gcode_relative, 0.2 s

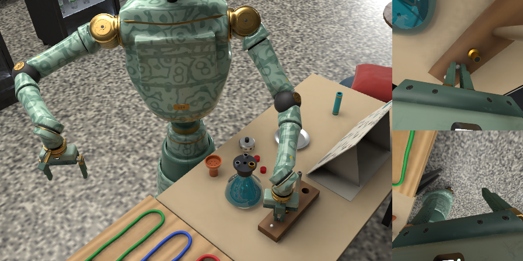R 415 -390 213, 0 0 -100, 0 -100 0, 110. L 507 324 43, 0 1 -100, 22 97 1, 11. Base. Camera 1341 94 1213, -75 -3 -67, 1 100 -6

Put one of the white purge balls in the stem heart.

T2 G91 G1 X-0.3 Y0.0 Z-1.1 A0.0 B0.0 C0.0 S9.6
